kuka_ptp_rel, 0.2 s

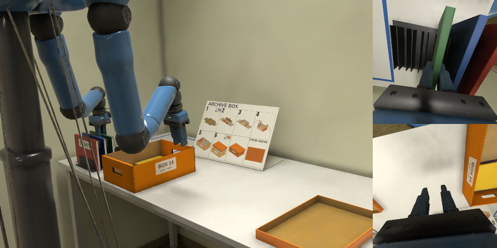R joints -27 5 113 -5 -109 24, 444 -46 212, 17 0 -98, -3 100 0, 30. L joints 44 20 78 0 -98 48, 428 546 127, 0 -1 -100, -100 -2 0, 16. Torso joints 787. Base. Camera -500 -1191 617, 63 74 -22, 75 -66 -5

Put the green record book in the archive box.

R: PTP_REL {A1 0.12, A2 -0.18, A3 0.26, A4 0.06, A5 0.00, A6 -0.09}
L: PTP_REL {A1 -0.49, A2 -1.88, A3 8.74, A4 1.23, A5 -5.11, A6 0.83}
L: GRIP(0.0)
